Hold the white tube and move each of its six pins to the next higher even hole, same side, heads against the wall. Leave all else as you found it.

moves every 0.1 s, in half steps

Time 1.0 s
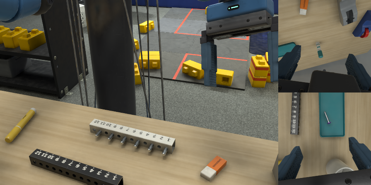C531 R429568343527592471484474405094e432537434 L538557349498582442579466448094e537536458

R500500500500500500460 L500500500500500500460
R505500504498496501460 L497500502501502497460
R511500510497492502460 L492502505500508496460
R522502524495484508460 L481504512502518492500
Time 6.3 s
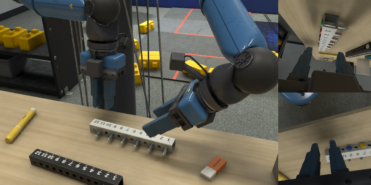C531 R474596395493599484592500460022e417535457 L503590370430565530460500408050e540523426

R489500505
R497500502 L498500501
hold
hold
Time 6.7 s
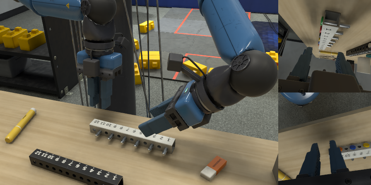C531 R473596396493599484592500460022e416535458 L502591370429563531460500408050e539523426

R507502496 L506502498499500498500
R512504490 L511508495500500496488
R521508482 L517516494498500494500
R525512477 L521524492497500495500
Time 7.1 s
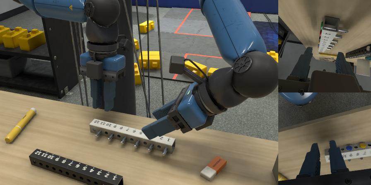C531 R475597394493599484592500460022e419536456 L504593370430565530460500408050e540522425

R524522478 L515530493498500497500
R514530481 L507534496
R505526490 L502528499499500498500
R500518496 L500518500
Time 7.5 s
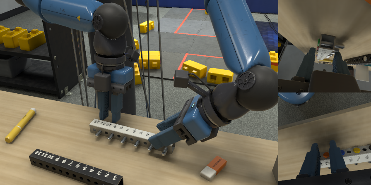C531 R479602390493599484592500460022e423537452 L506599369431566530460500408038e541518419

R500510500 L498510501
L500502500
hold
L500500500500500500462
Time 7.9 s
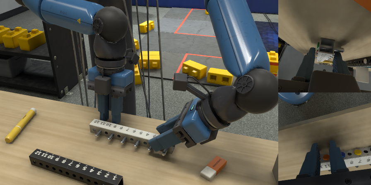C531 R479604390493599484592500460022e424537452 L506600369432567529460500408038e541517417

hold
hold
hold
hold
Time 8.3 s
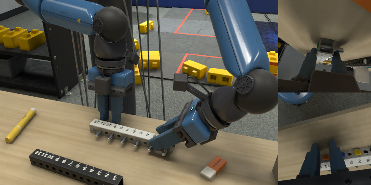C531 R479604390493599484592500460022e424537452 L506601369432567530460500408033e541516417

hold
hold
hold
R497500495500502500500
R494500490
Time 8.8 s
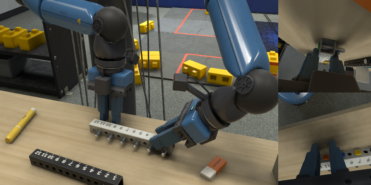C531 R479604390493599484592500460022e424537452 L506601369432567530460500408025e541516417

R494500490498502501500
R497500495
R499498498
R499498498500500500478
